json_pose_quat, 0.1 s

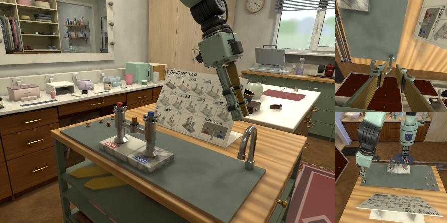R 983 -451 1058, 3 -41 -91, 100 -1 4, 32. Camera 323 -681 1257, 75 59 -30, 63 -78 4
{"arm": {"position": [0.983, -0.451, 1.058], "rotation": [0.159, 0.699, 0.684, -0.135], "gripper": 0.032}}

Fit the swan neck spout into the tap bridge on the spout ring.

{"arm": {"position": [0.983, -0.471, 1.014], "rotation": [0.162, 0.698, 0.684, -0.136]}}
